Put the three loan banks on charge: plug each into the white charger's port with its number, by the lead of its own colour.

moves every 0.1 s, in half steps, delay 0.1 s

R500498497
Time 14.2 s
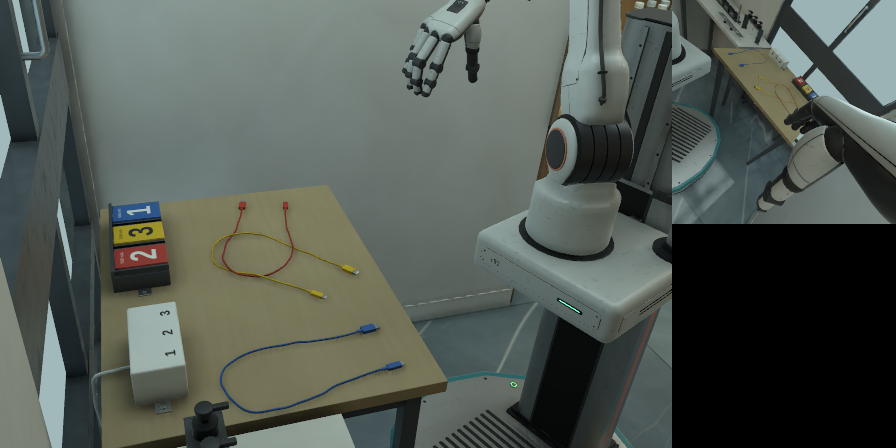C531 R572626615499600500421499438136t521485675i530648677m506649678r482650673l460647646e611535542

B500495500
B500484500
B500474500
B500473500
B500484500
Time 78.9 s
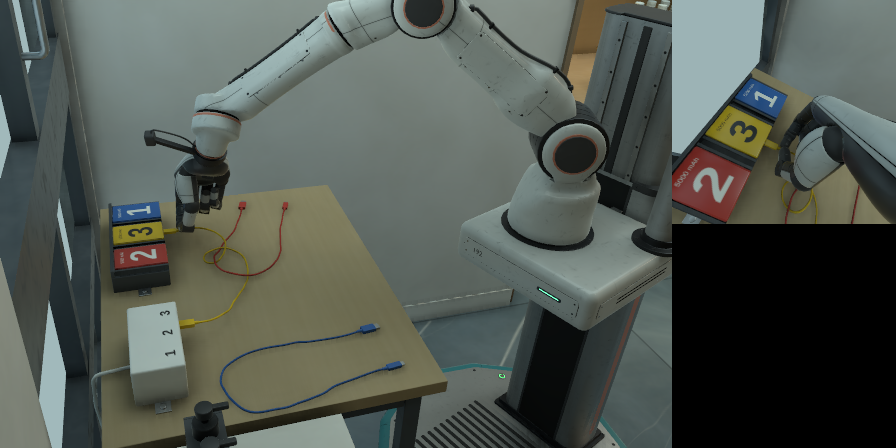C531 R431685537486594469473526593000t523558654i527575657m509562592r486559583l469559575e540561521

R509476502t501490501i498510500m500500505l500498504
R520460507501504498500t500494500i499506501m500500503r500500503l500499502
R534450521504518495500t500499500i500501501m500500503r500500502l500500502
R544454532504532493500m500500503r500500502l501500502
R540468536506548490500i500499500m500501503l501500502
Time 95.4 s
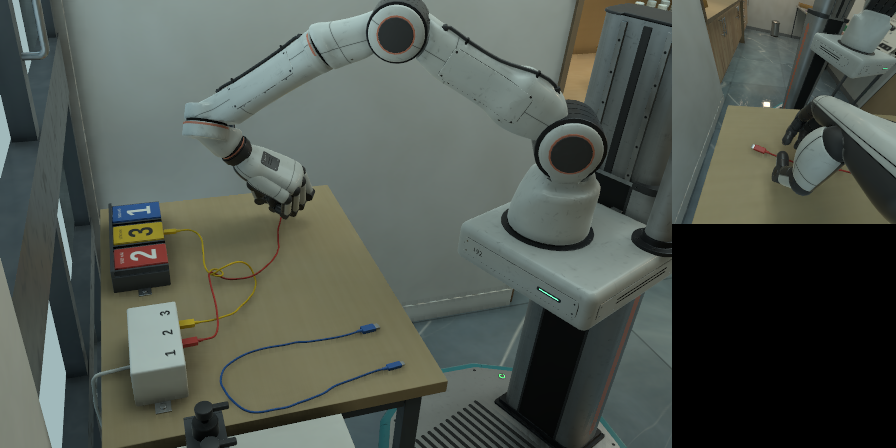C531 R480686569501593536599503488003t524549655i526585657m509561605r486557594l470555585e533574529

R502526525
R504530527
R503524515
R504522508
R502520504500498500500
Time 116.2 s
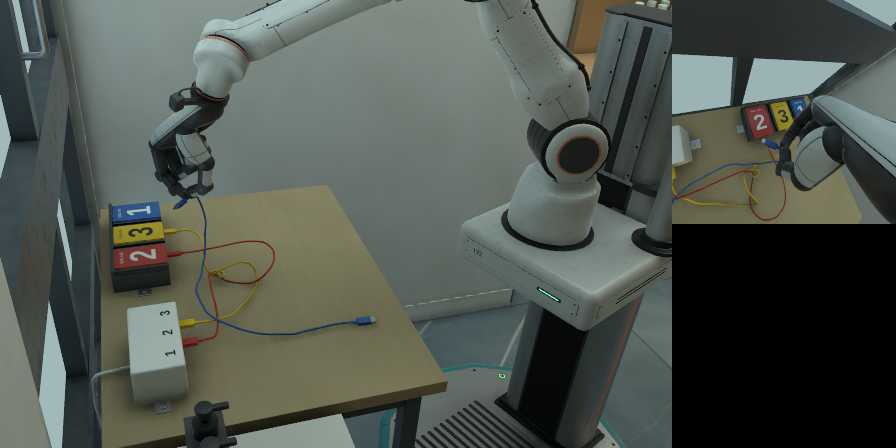C531 R442653516517597483419523554000t522559654i526575658m509564589r486561579l469560572e557545515

R506546602510548501500
R507548603509550502500
R507548603507550504500
R500552599509548505500
R489558590510548506500
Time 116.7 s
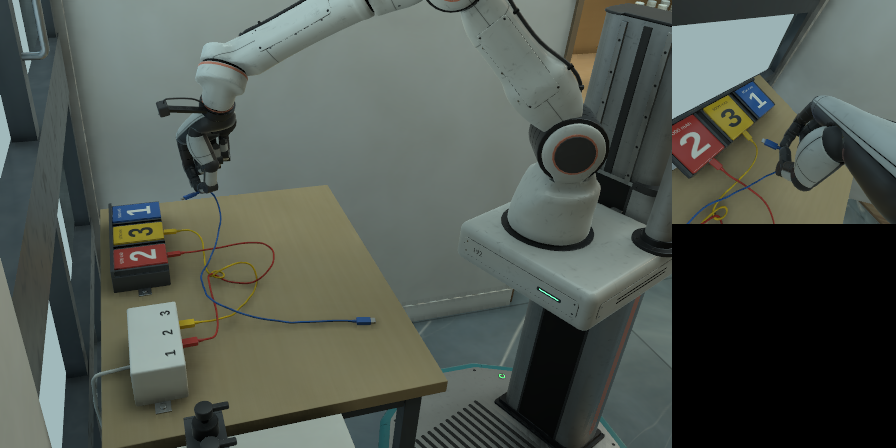C531 R442666544507598482453520586000t522559654i526575658m509564589r486561579l469560572e550551521

R477562567509540511500
R463560537507526511500
R460550513505516510500
R466538500505508507500
R481520494
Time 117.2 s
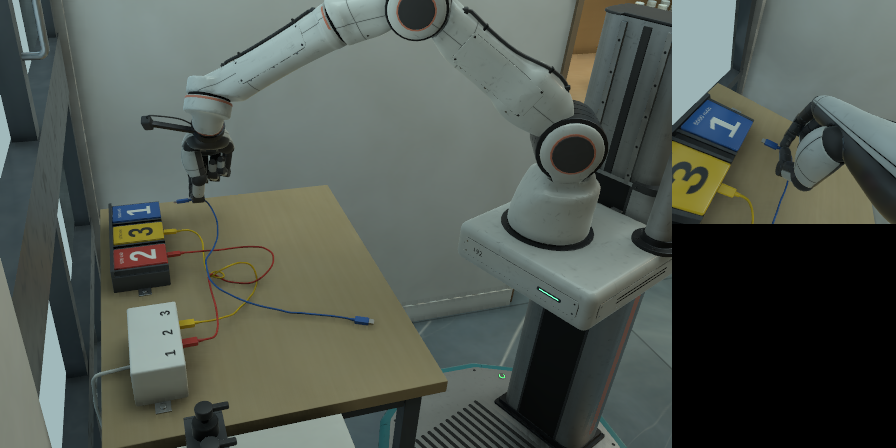C531 R433681560494599486482513597000t522559654i526575658m509564589r486561579l469560572e538565525

hold
R501502498500498503500t505517490i504482488
Rt504513493i503486491m500501499r500501499
Rt503509496i502490494
hold
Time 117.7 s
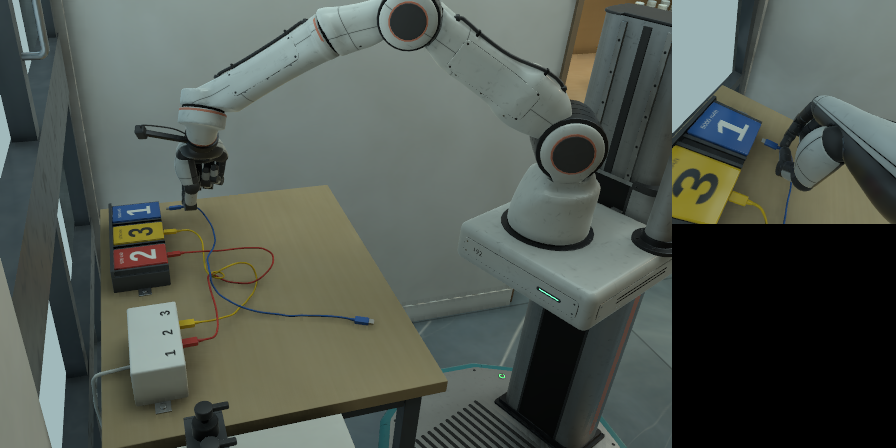C531 R430684559492599487482512598000t522558654i527575658m509564588r486561579l469560572e536567525

Rm500499500
Rm500499501
hold
hold
R498496496502498501500
R494496492502494501500
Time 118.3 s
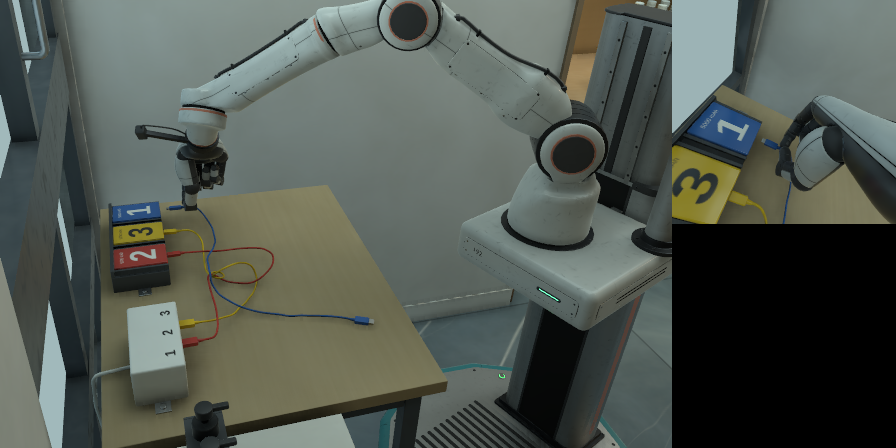C531 R430684559492599487481511598000t522558655i526575658m509564588r486562579l469560572e536567525

R494496492
R495498496499498502500
hold
hold
hold
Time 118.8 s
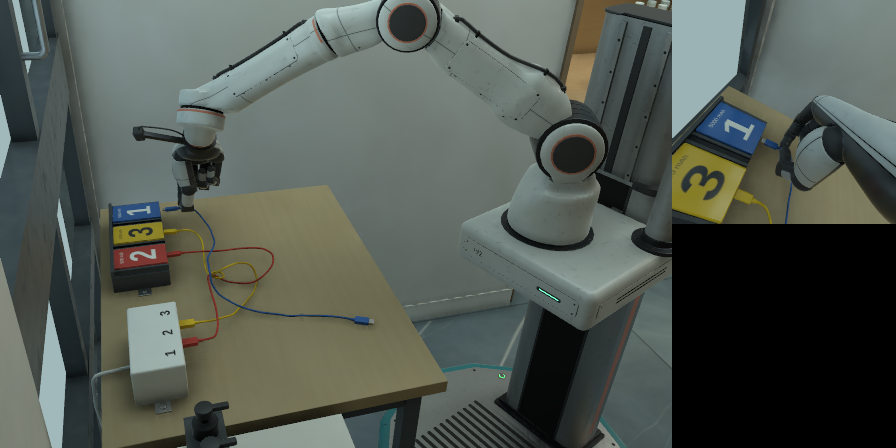C531 R428684558492599487479511597000t522558655i526575658m509564588r486562579l469560572e536568524

R498496499
R494496498
R491498495
R491498495
R493498496t504510495i503489493
Rt504512494i503487492
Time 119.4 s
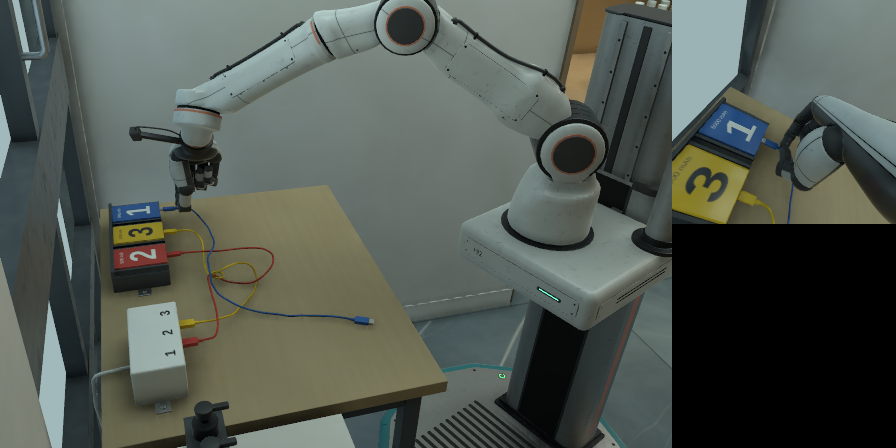C531 R427684558492599487479511597000t522558655i526575658m509564588r486562579l469560572e535569524

Rt504514493i502485491
R495494496502498501500t504516491i501483489
R495494496t504518490i499481487
Rt505518490i499482488r499500500
Ri502482487
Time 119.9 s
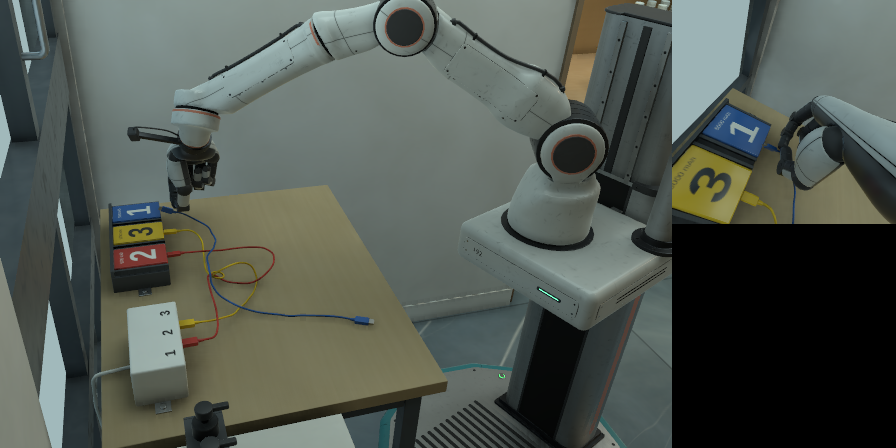C531 R425684557492599487478511597000t521561654i529573657m509564589r486562579l469560572e534570524

hold
Rt505504498i500495497m500500502r500499502l501499502
Rt506505498i501495497m500499505r500498504l501498504
Rt506508496i502491494m500499506r500498504l501498504
Rt506512494i503488492m500500499r500501499l500501500
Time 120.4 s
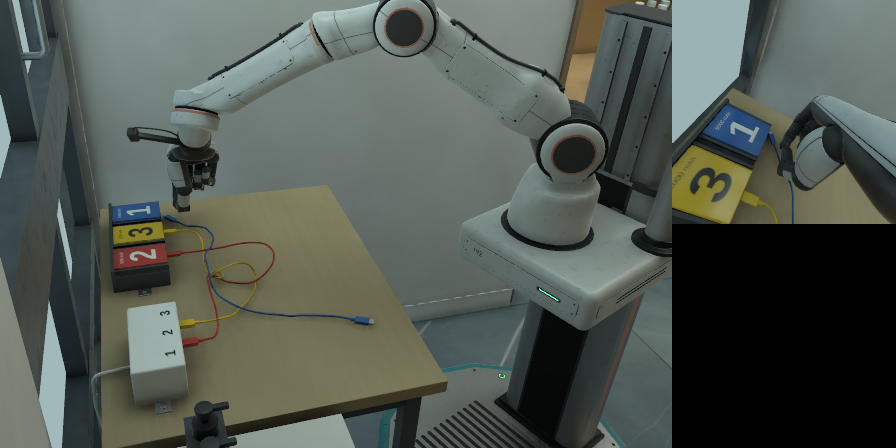C531 R425684557492599487478511597000t520560654i526574657m509563591r485560581l469558574e534570524

R507498501t505508496i502492494m500501496r500501496l500501497
R512496502t504504498i499495497
R513496503t503500500i497500499m500501496r500501497l500501497
R513498503t503499500i499500499m500500499r500501499l500501499
Ri500500499m500499503r500500502l501500502
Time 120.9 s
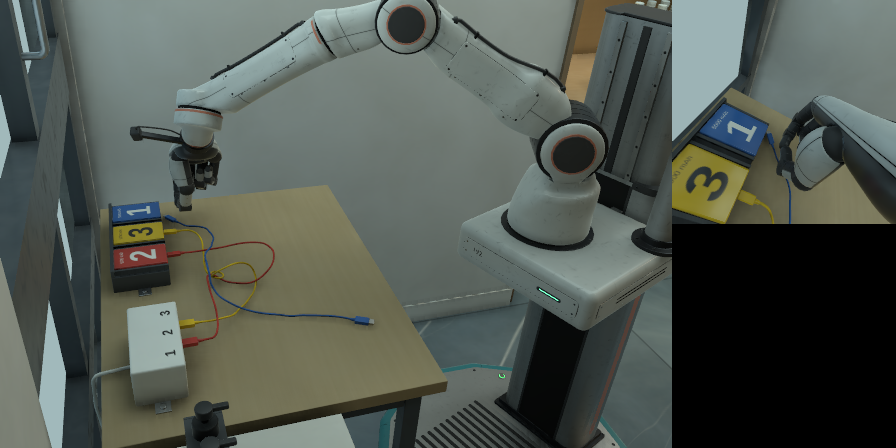C531 R427683558491599487478511597000t521560653i527574657m509564589r486561579l468559572e535568524

Rt502499500m500499506r500498505l502498504
Rm500499506r500498505l502498505
Rm500499504
R503496500500504500500i501500500m500499503r500500502
R504492498500510503500t501497500i500504500m500500504r500499503l500499502
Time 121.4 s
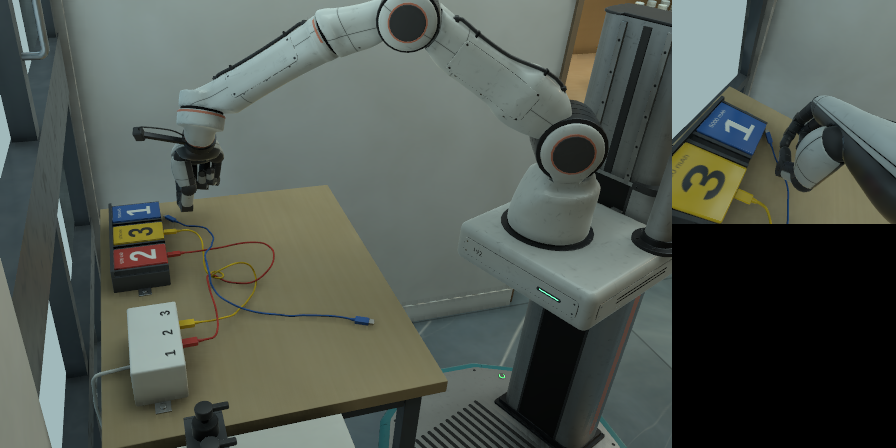C531 R428684558492599487478511597000t523558654i527575657m509562595r486559584l470557576e536568524

R503490497502520504500t501491500i499509500m500500508l501497504
R503486497503530505500t501489501i498510500m499500508r500500503l501497505
R504486495506540508500t500493501m499500506r500500503
R506486492509548511500i499502500r500500503l501500502
R506492490511554512500m500500501r500500503l500501502
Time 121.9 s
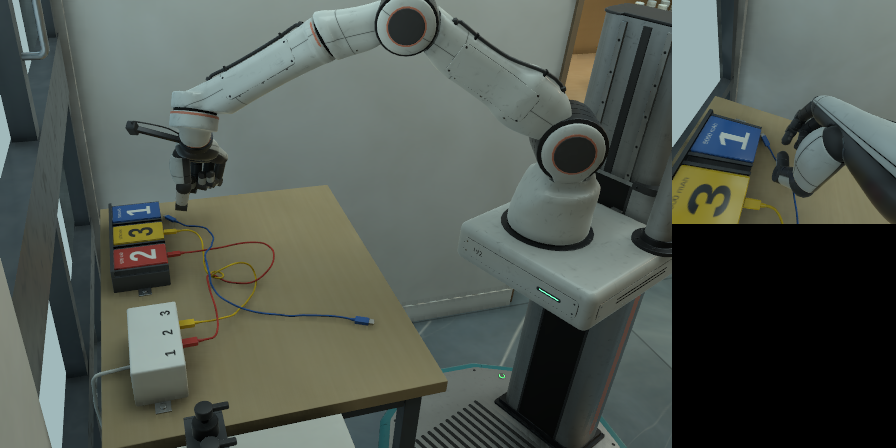C531 R428681558485598492500508600005t524548654i526586657m509562604r486558589l470554582e535569522

R505504494510552513500i499500500r500500503
R505516494510548513500t501501500l500501502
R504516495510542513500r500499502
R503514497508532512500
R504514498506524508500
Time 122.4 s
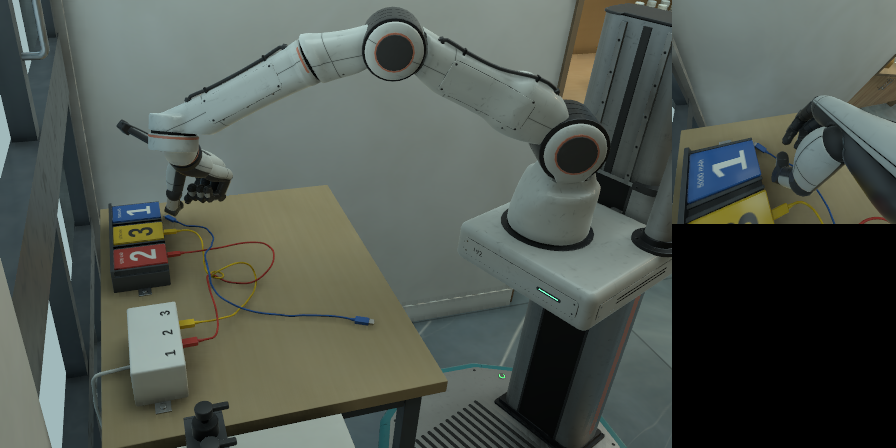C531 R428682557473596511544502590005t524548655i525586657m509562605r486558593l470555584e529579516

R504512498503516505500
R501506498
R502500501
Rt500501500
R503498500500500500500
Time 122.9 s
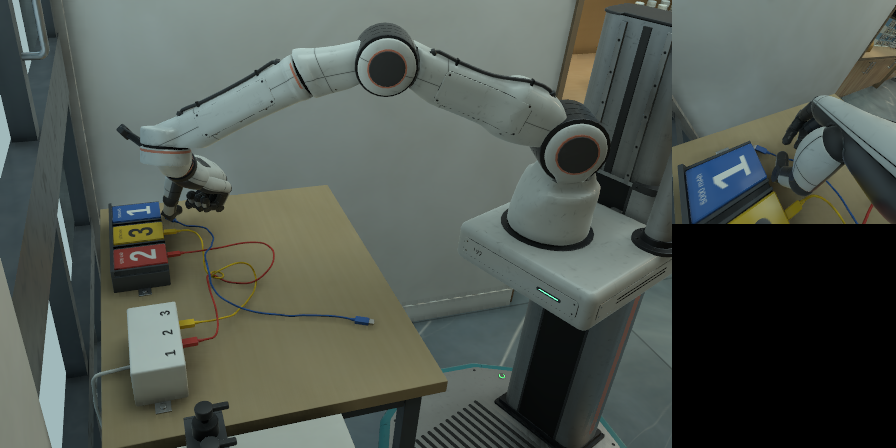C531 R428685557470594518555502583005t524548655i525586657m509562605r486557594l470555585e527584515

hold
hold
R496512505496492502500
R488526511495484503500
R487532512495484503500
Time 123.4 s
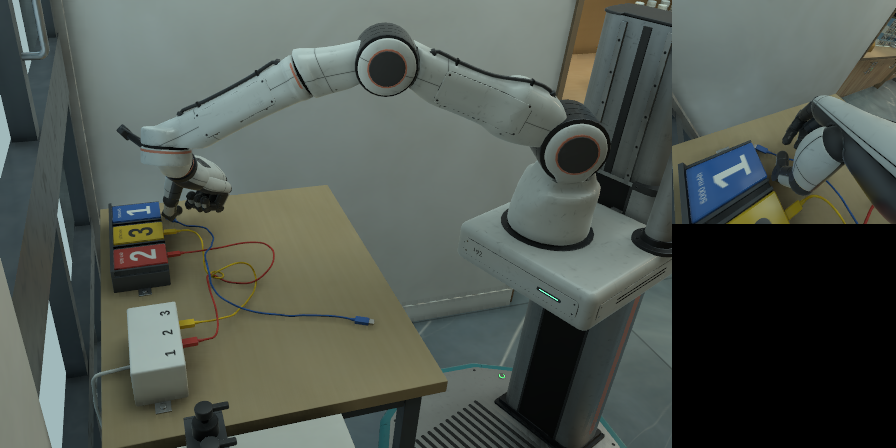C531 R427686557469594516553503584004t524549655i525586657m509562605r486557594l470555585e527584516

R489530509495488503500
R495526506496492502500
R497522503497496503500
R500510500
hold
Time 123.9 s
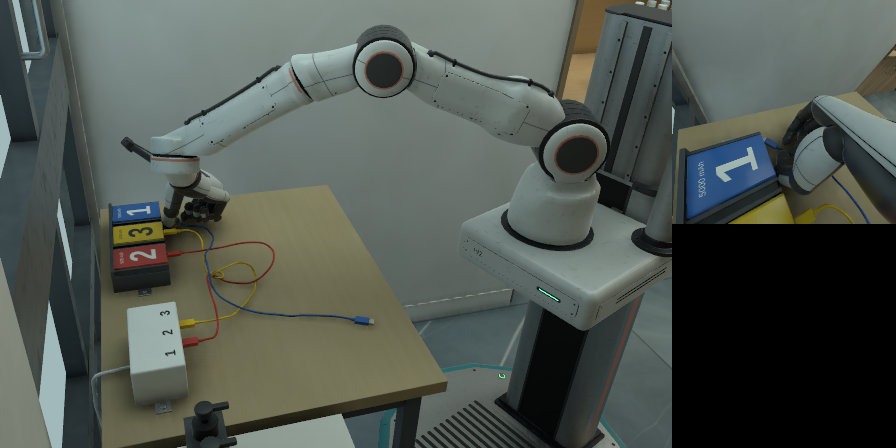C531 R424695559466594509545508589003t524550654i525586657m509562605r486557594l470555585e526585518

Rt501499501i500500501
hold
Rt501501501i500499501
Rt500504500i500497501
Rt500505500
Rt500504499i500496500
Rt500503500i500496500
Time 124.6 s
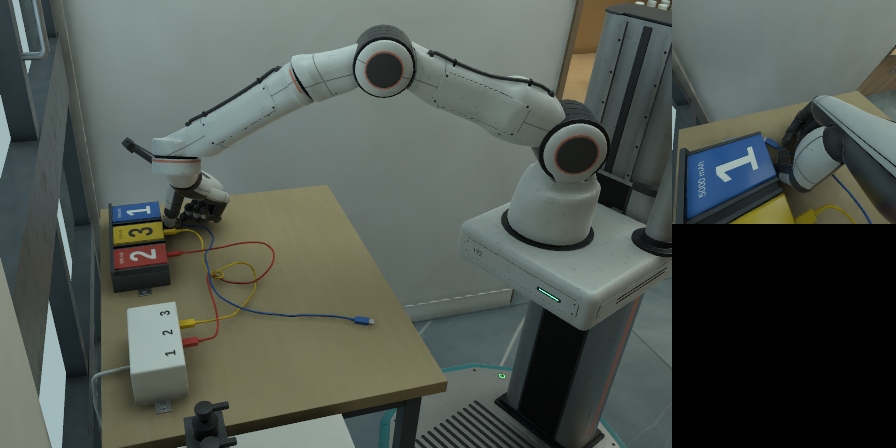C531 R424695559466594509545508589000t524554655i526583657m509562605r486557594l470555585e526585518

Rt500503500
Rt500503500i501497500
Rt500504500i501497501
Ri500497501
R503500500i500497500
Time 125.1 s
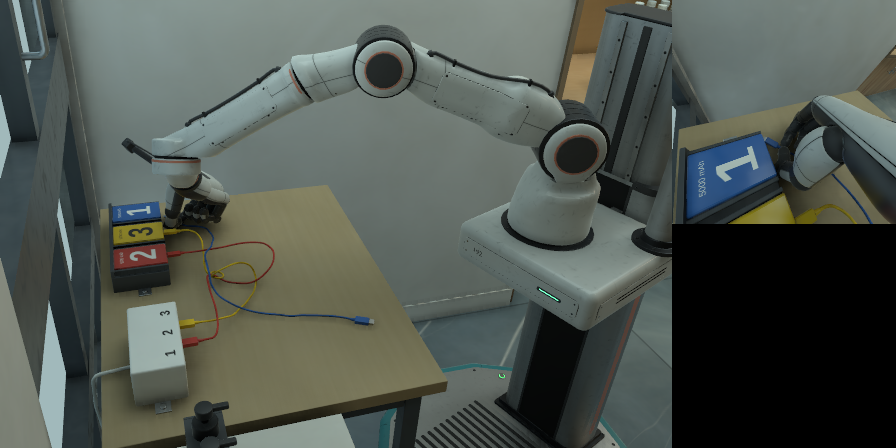C531 R424695559466594509545508589000t524558655i527578657m509562605r486557594l470555585e526585518

Rt500503498i500497498
Rt502510494i502490494m500500496r500500497l501501497
Rt503517490i503484490r500500496l501501496
R503496500500498500500t503519489i503482489m500500495r500500496
R509478502m500500495r500500496l501501496
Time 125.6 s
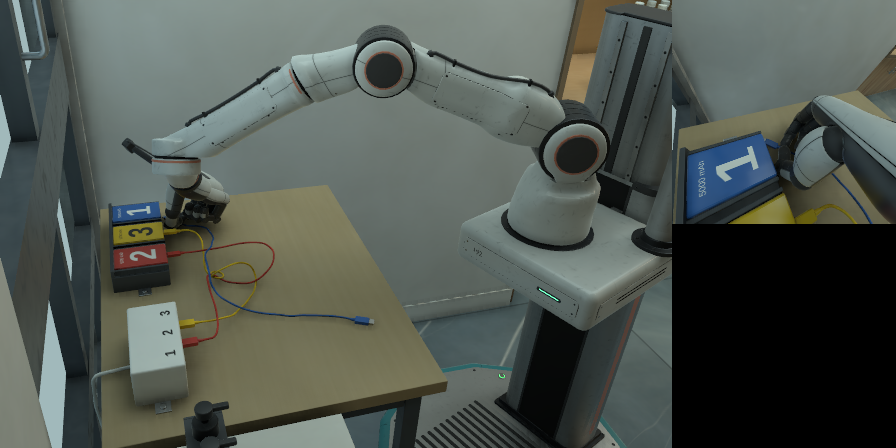C531 R424695559466594509545508589000t524559654i526577656m509562602r486557590l470556581e526585518

R513456503498494496500t503517490i503483490r500500496
R517444504493476489500t502514492i502486492m500500496r500501496l501501497
R520446507487460484500t502515491i501484490m500500496r500501496l500501497
R526454509486452483500t502513493i501486492m500500496r499501496l500501497
R531462510486446483500t501514492i499485491m500500496r499501496l500501497
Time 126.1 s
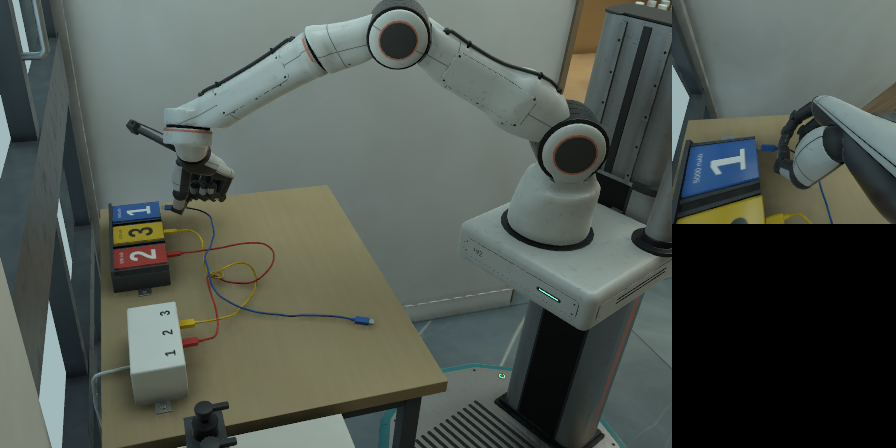C531 R428684560473596496525510596000t527562653i534574656m509562594r486558584l470558576e532574521

R539476510485444484500t502515491i496487492m500501496r499501497l500501497
R539486510486444486500t504516491i499484491r500501497l500501498
R517502504488448492500t505517491i503483490m500502498r500502498
R491516495488458498500
R475522489492474501500
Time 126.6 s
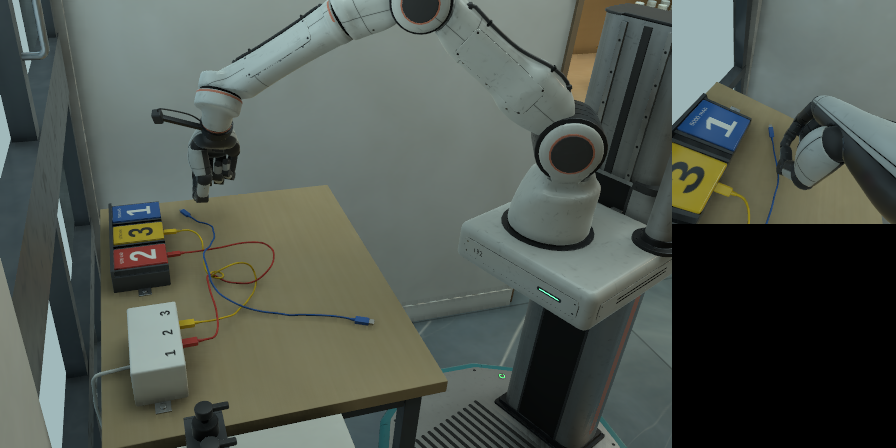C531 R435681560492597476477522595000t522562653i527575656m509564589r486560580l469559573e541561528

R469516490496488505500i503483489
R480508493t505513493i502487492m500501497r500501497l500501497
Rt504508496i502492495m500501496
Rt503503498i500497497r500501497l499501497
Rt501498500i497502500m500501498r499502498l499501499
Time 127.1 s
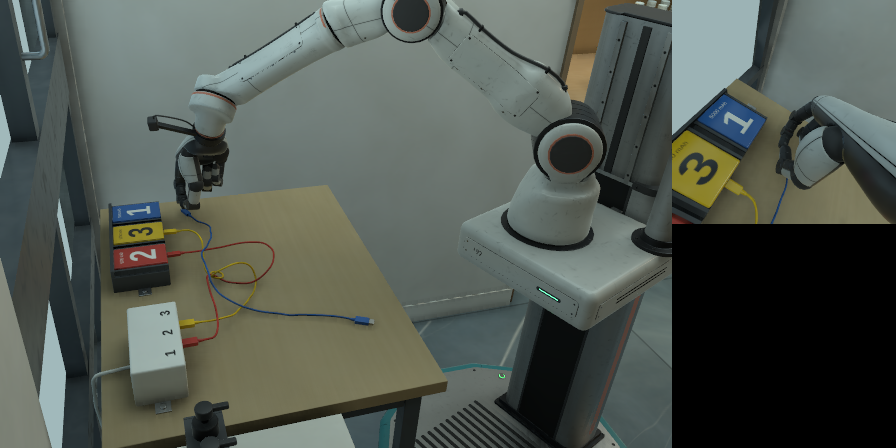C531 R430685558493596473468524592000t523561653i530575656m509565586r486561577l468560570e538565529

R501498498499502502500t501498500m500500502r499501501l500500501
R503496500500510500500t501495500i500503500m500498506r500499502l502497503
R504492501503520500500t501491500i499507500m500499510r500497507l502497506
R504488501507532498500t500488501i498509501m500495513r501496516l502496513
R507486501508542496500t500491501i498507501m500498513
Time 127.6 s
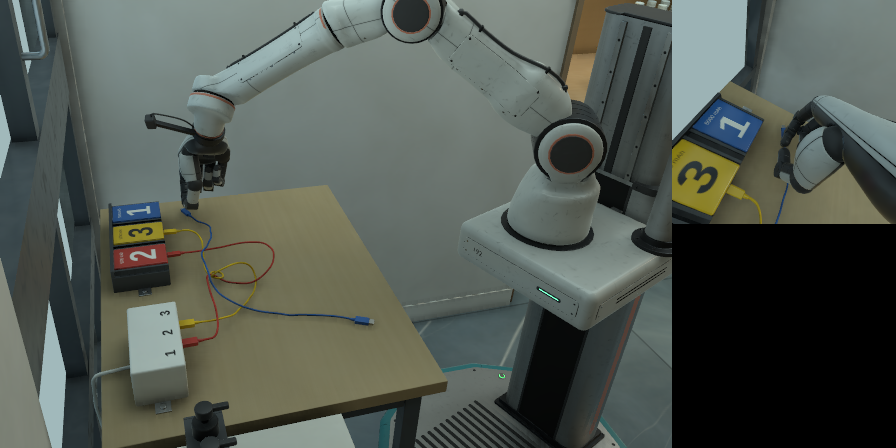C531 R430684559490596475478523595000t524553653i527582656m509564593r486559582l469558574e538565529

R509484502511552499500t500496501i499503500m500499510r500499508
R510484503514558502500m500500503r499500502l500500502
R512492502517562504500m500501502l501500501
R512502505517562504500t500501500
R510510503519560506500i499499500
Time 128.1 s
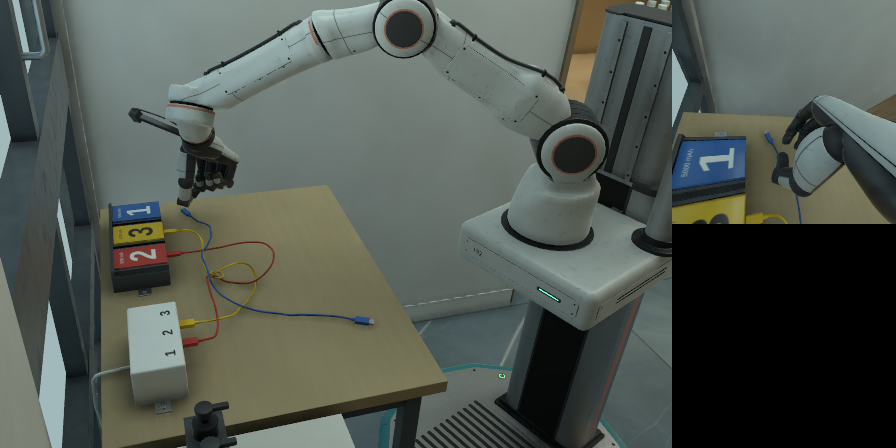C531 R432681561480598494528512595006t524547655i526587657m509562605r486557593l470556584e534570523

R507514501519556508500
R507516498518548510500t501501500i500499500
R506514500516538509500
R506514500512528508500
R504516501509518505500
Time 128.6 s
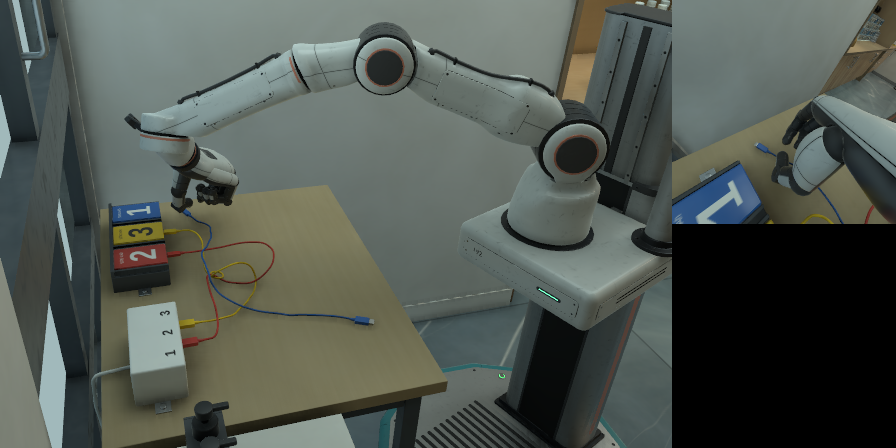C531 R433684563475595519566503575005t524548655i525586657m509562606r486557594l470556584e527584519

R504510501505510504500
hold
hold
hold
R495514506500502500500
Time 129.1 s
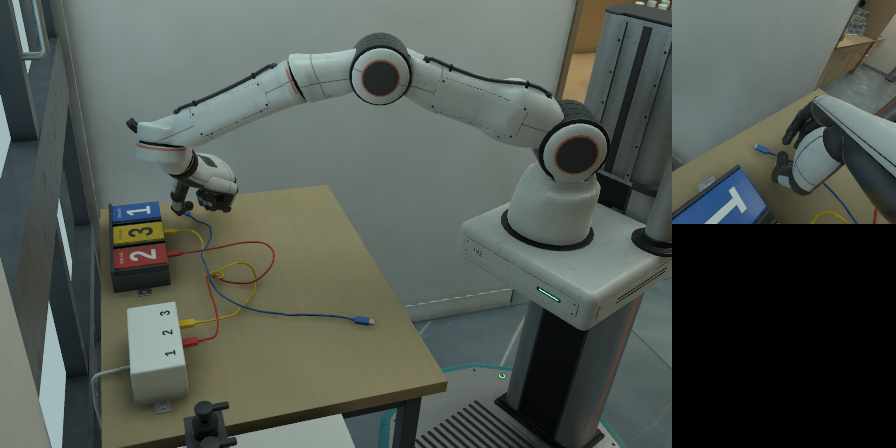C531 R433686563474594523571502570005t525548655i525586657m509562606r486557594l470556584e525589518

R487528512500504500500
R490534512500504500500
R494526508500504500500
R498520506
R500518503
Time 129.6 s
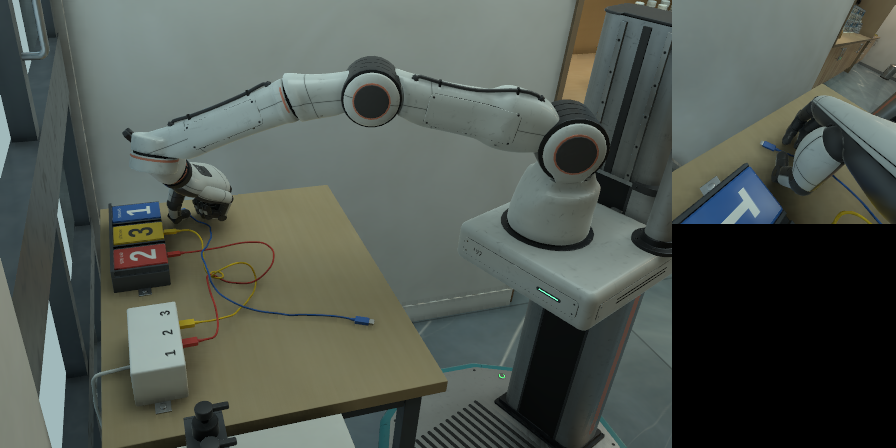C531 R430693565476594524574502568005t525548655i525586657m509562606r486557594l470556584e522599519

R502510501
R501502498
Rt500501500i500499500m500500499
Rt500503499i500497499m500500496r500500497l500500498
Rt501506497i501494497m500499495r500500496l500500496
Rt501512495i502488495m500500495r500500496
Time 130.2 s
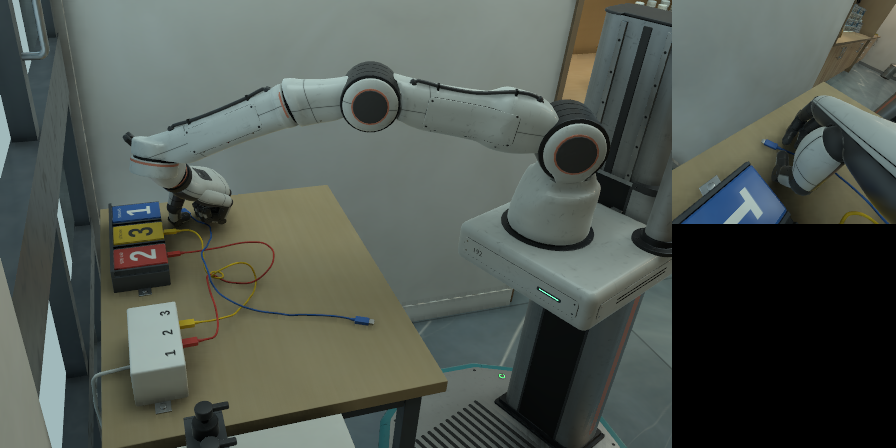C531 R430695566475594524573502568002t525550654i526585656m509562604r486557593l470556584e522602519

Rt502516493i503485493m500500495r500500496l501501496
Rt501513494i502487494m500500496r500501496l501501497
Rt501510496i502490496m500500496r500501496l501501497
Rt500507498i501493498m500500496r500501496l500501497
Rt500504499i500496499m500500496r500501496l500501497
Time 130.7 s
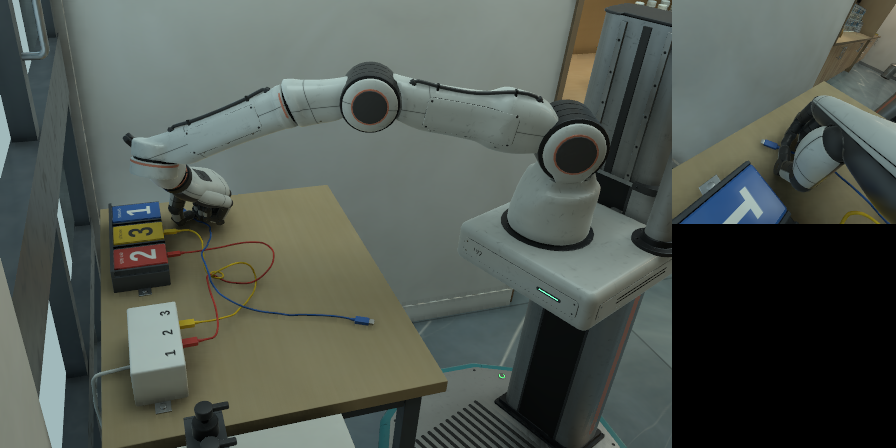C531 R430696566475594524573502568000t526559651i527576653m509562596r486558586l470557578e522602519

Rt499502500i499498500m500500496r500501496l500501497
R503490500t499501500m500501498r499502498
R507474498t500502500m500501501l501500500
R508458496497492497500t500503499i500497499r500501501
R510452498491476489500t500504499i500496499l500500501
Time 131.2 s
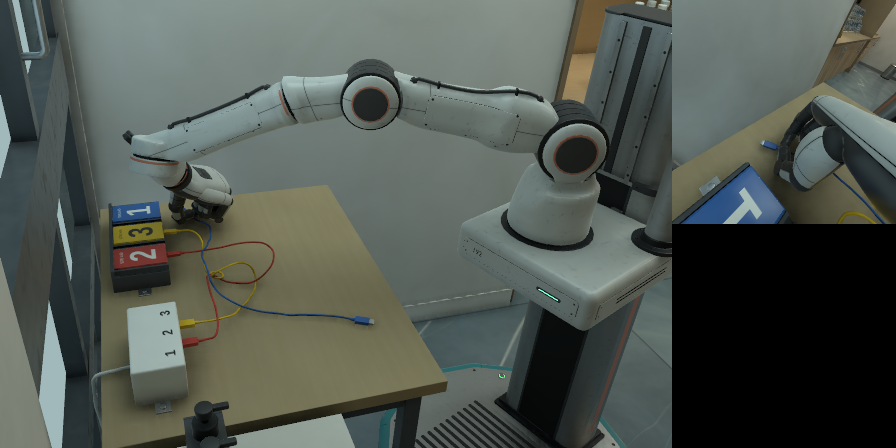C531 R430693565475594524573502568000t525558653i527576655m509563592r486560582l469558574e522599519

R513456500486464486500t500504498i501495498m500500501r500500501l500500501
R513462500482456484500t500505498i501494498
R515468497482454484500t500506497i501494497m500500502r500500501l501499501
R518472497483452489500t500507497i501493497l501499501
R521476494483452489500t501508496i502492496
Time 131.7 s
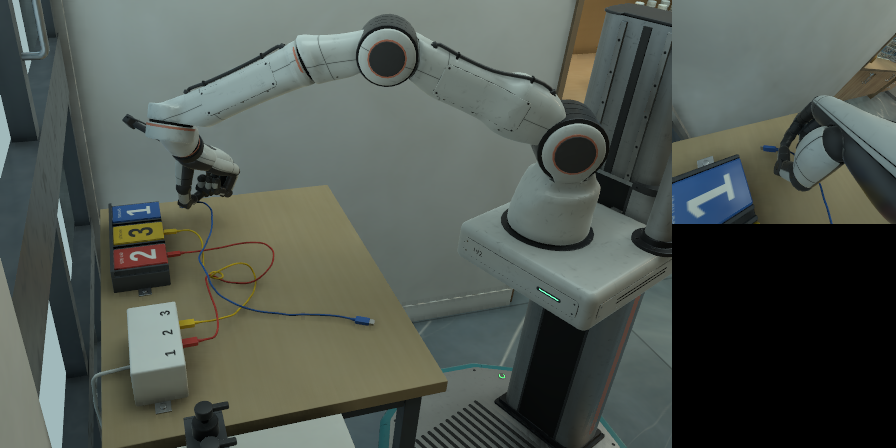C531 R433683564482598504547505588000t525558654i527575656m509563594r486560583l469558575e529580522

R524482494483452489500t501509496
R519492493485450493500t501510495i502491495
R505502491487450497500i501490495
R489508488489454501500t500511494i501489494
R479512490492460504500m500500499
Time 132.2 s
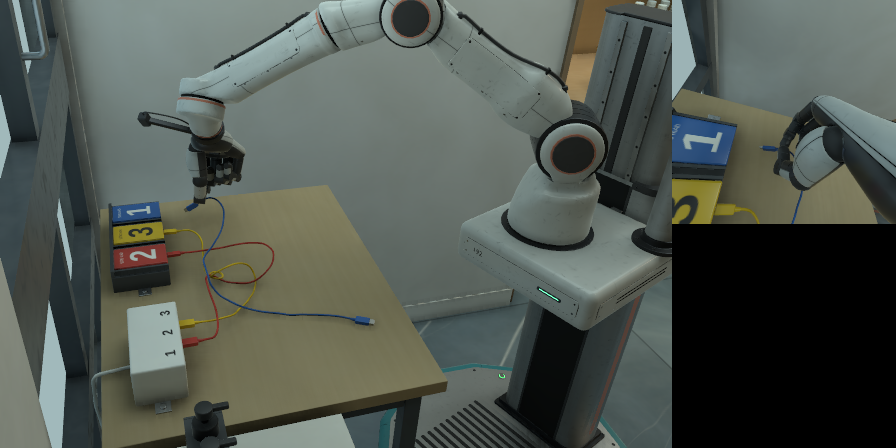C531 R438681561493599484502516599000t526559654i527575656m509563595r486560584l470557576e537566525

R472512492493468505500t501512493i502488493
R470510493496482507500t501513493m500500499r500500499l500501499
R474508494i503487493m500500499
R488504495t502514492i503487492r499500498
R498500499500500503500t501515492i502486492m500501498r499501498l501500499
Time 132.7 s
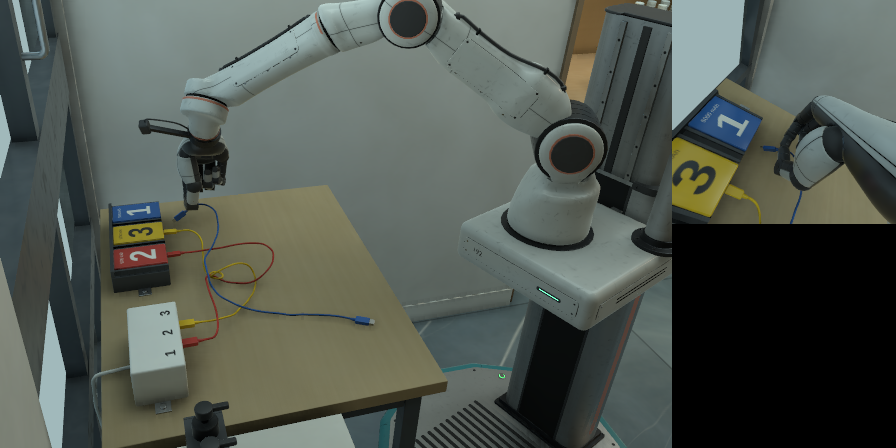C531 R430685558495597478477520595000t525559654i527575657m509563594r486559583l469558575e536568527

hold
Rt501515492i496487492
Rm500500499r500501499l500501499
Rt502516492i498485491m500500499
Rt503516491i501484490m500500499r500501499
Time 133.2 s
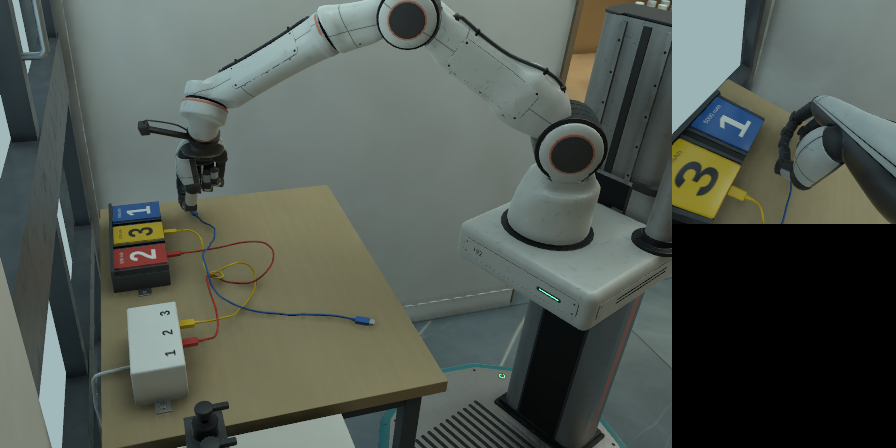C531 R430685558494597478477520595000t524560653i529574656m509564591r485560582l469559574e536568527

Rt503517490i501483489m500500499r500500499l500500499
Rt503513493i502487492m500501496r500501497l500501497
R503496500500504500500t503510494i503490493m500500497l500501498
R504494501500512500500t502503497i502497496m500499503r500499502l501499502
R506490500503522500500t501492499i500507499m500499508r500495507l502496510
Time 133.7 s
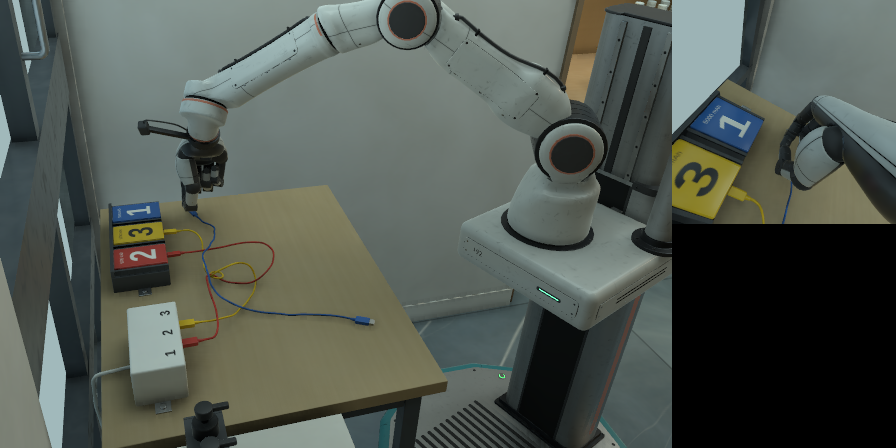C531 R430685558494597478478520596000t524560653i527574656m509564588r486561579l468560571e536568527

R510488501507534501500t499486501i497513501m500496512r500497510l501498509
R511486499509542502500m499498511l501498508
R514486502510552503500i498506502m499500509r500500504l501499505
R516486503515558504500t500499501r500500503
R519494503516560506500i499499500r500500503
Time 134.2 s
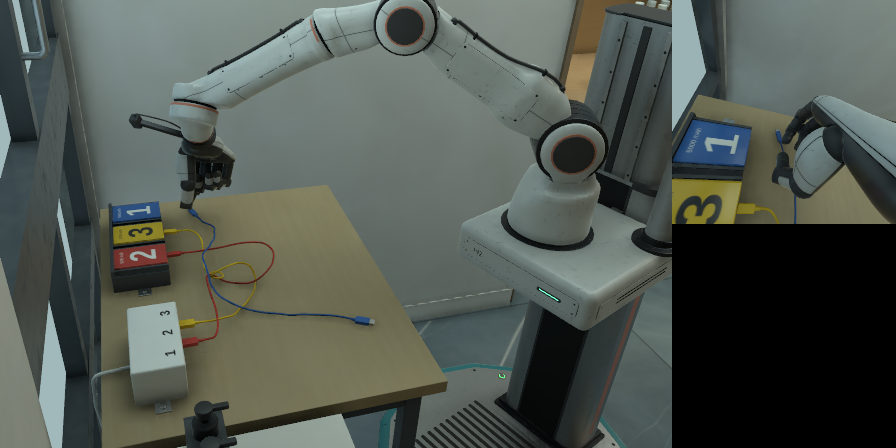C531 R432682559486598487512515598006t523546654i526587657m509561603r486558590l470556583e534570524

R520500501518562507500r500500503
R517510501518558510500t501501500
R513514500518552510500t501501500
R510516501515544510500
R508516499514536509500t500501500
